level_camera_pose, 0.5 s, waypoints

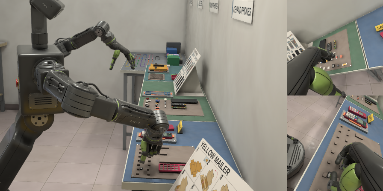R 9 592 1355, -22 97 1, 9 1 100, 9, tips 17 30 106, 18 65 108, 6 43 74, -10 40 66, -21 39 59. L -102 360 2011, 0 100 0, -95 0 -31, 96, tips 15 12 123, 21 -106 124, 4 -106 125, -13 -107 122, -28 -104 102. Base. Camera 1505, 1 24 97, 100 -3 0
R502648589478597501509501600009t500500500i500500500m500500500r500500500l500500500 L475590753500600500405500469096t500500500i500500500m500500500r500500500l500500500 B500500500

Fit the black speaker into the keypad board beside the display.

R502654587477597502513502599009i499500500l500501499
